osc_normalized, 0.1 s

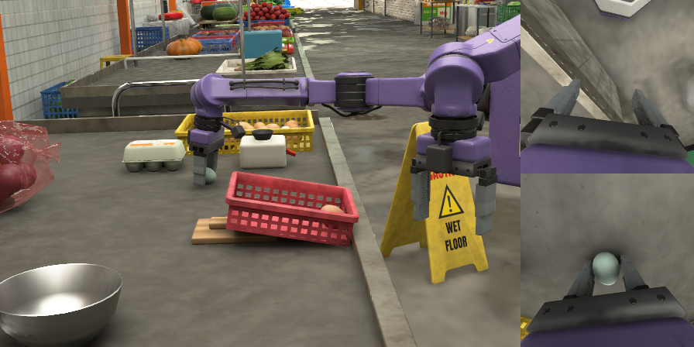R 325 -806 717, 6 -12 -99, 91 42 0, 48. L 501 -9 818, 0 0 -100, 0 100 0, 94. Camera 1403 554 1155, -66 -71 -24, -72 69 -4

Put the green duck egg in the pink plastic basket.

[0.000, 0.000, 0.000, 0.000, 0.000, 0.000, 0.05, 0.000, 0.000, 0.000, 0.000, 0.000, 0.000, -1.00]
